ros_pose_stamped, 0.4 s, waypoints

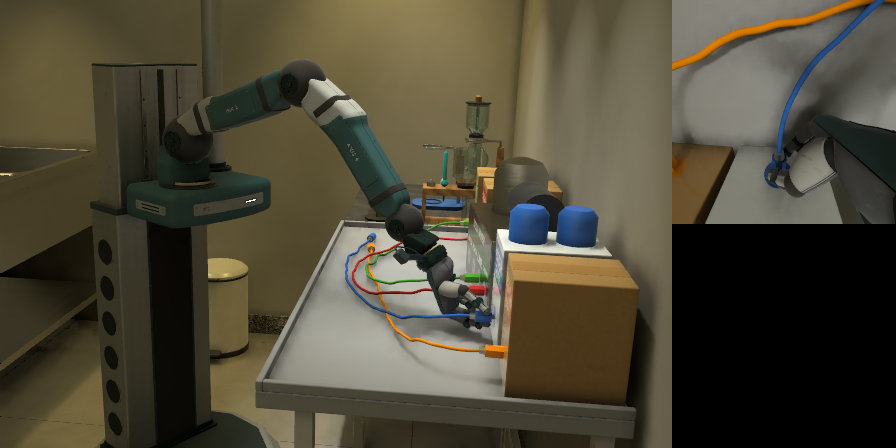R 790 114 50, 99 -3 -16, -15 27 -95, 5, tips 17 33 123, 16 61 125, 7 45 63. Base. Camera 1432 -1040 540, -64 73 -24, 75 66 2
pose: {position: {x: 0.7904, y: 0.1136, z: 0.0500}, orientation: {x: -0.452, y: 0.614, z: -0.401, w: 0.507}}
gripper: {position: 0.0054}
thumb: {thumb_x: 0.0174, thumb_y: 0.0327, thumb_z: 0.1233}
index: {index_x: 0.0163, index_y: 0.0611, index_z: 0.1250}
middle: {middle_x: 0.0067, middle_y: 0.0452, middle_z: 0.0625}
base: {forward: 0.0000, left: 0.0000, turn_left: 0.000}

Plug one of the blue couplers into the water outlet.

pose: {position: {x: 0.7916, y: 0.1148, z: 0.0511}, orientation: {x: -0.451, y: 0.613, z: -0.402, w: 0.508}}
gripper: {position: 0.0113}
thumb: {thumb_x: 0.0180, thumb_y: 0.0276, thumb_z: 0.1238}
index: {index_x: 0.0163, index_y: 0.0658, index_z: 0.1254}
middle: {middle_x: 0.0066, middle_y: 0.0452, middle_z: 0.0626}
base: {forward: -0.0001, left: 0.0000, turn_left: 0.000}
